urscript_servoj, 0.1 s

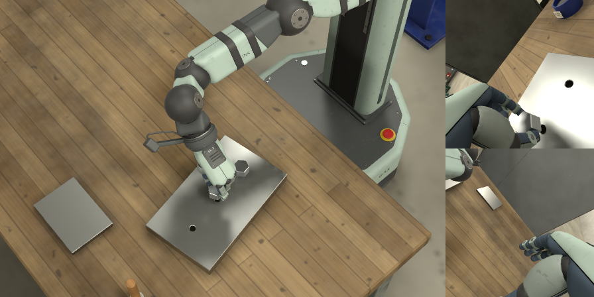R joints 156 22 69 104 74 -23 -10, 455 -92 303, 0 0 -100, 100 0 0, 81, tips 13 -10 103, 18 89 104, 3 90 105, -11 90 102. L joints 99 -14 -23 26 47 -74 53, 655 271 66, 0 0 -100, -2 -100 0, 12, tips 13 -23 104, 13 -57 105, 5 -38 53, -8 -36 47. Torso joints 673. Camera 1050 820 1353, -31 -41 -86, -76 65 -3
servoj([2.7163, 0.3916, 1.2045, 1.8133, 1.3001, -0.4046, -0.1790]) # right
rq_move(0) # right
set_thumb([0.013, -0.010, 0.103]) # right
set_index([0.018, 0.089, 0.104]) # right
set_middle([0.003, 0.090, 0.105]) # right
set_ring([-0.011, 0.090, 0.102]) # right
servoj([1.7286, -0.2437, -0.4095, 0.4514, 0.8194, -1.2940, 0.9196]) # left
rq_move(217) # left
set_thumb([0.013, -0.023, 0.104]) # left
set_index([0.013, -0.057, 0.105]) # left
set_middle([0.005, -0.038, 0.053]) # left
set_ring([-0.008, -0.036, 0.047]) # left
set_torso([0.673])

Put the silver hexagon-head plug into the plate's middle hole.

servoj([1.7129, -0.2416, -0.3840, 0.4583, 0.8385, -1.2604, 0.9172]) # left
rq_move(255) # left
set_thumb([0.015, -0.042, 0.097]) # left
set_index([0.016, -0.038, 0.098]) # left
